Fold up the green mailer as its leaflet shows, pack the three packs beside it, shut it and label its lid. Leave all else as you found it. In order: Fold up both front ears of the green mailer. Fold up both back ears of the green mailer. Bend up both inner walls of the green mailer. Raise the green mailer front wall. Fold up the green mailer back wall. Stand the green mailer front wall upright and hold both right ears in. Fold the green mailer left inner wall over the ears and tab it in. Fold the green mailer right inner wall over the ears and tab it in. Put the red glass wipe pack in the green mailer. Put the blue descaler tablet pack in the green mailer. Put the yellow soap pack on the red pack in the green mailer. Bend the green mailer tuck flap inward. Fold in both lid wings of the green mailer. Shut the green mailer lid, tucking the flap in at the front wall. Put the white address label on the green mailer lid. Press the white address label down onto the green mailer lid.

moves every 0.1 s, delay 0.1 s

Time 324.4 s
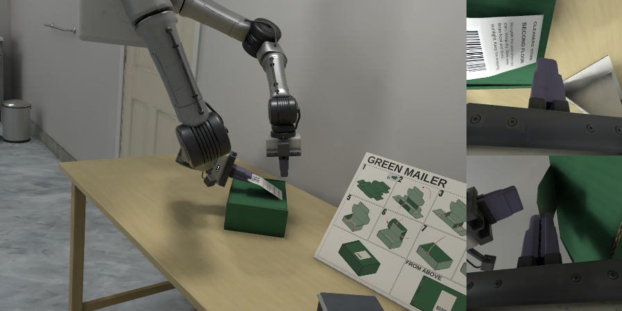C516 R527606570597524490476597502000e492563499 L550601567517599499598483490000e527509635

R491515501 L497524501
R492513501 L498522500499499500500
R495509501 L499519500
R497504500 L500516500
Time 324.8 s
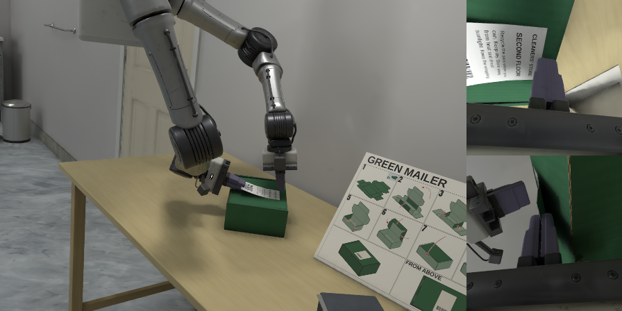C516 R523613570597524491476597502000e488566501 L549612567517599498598483491000e523518632

R499502500 L500511500
R499501500 L500507500
L500505500
L500504500
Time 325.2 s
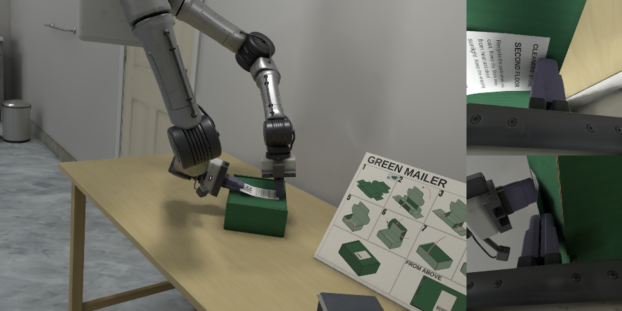C516 R523613570597524491476597502000e488566501 L549615567517599498598483491000e522521631

L500504500
hold
hold
R499499500500500500514
hold
